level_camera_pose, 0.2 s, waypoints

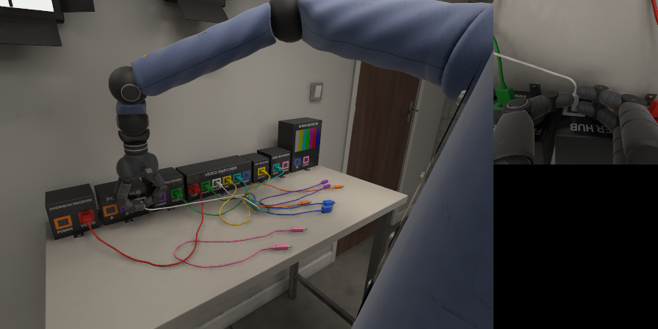R -312 381 713, -6 99 8, -79 0 -61, 2, tips 0 -14 159, 15 10 158, -15 12 161. Base. Camera 423, 0 33 95, 100 0 0
R422595428494599508421500439002t500500500i500500500m500500500 B500500500

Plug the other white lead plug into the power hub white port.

R421596429494599508420500440000t500523483i500484490m500478487
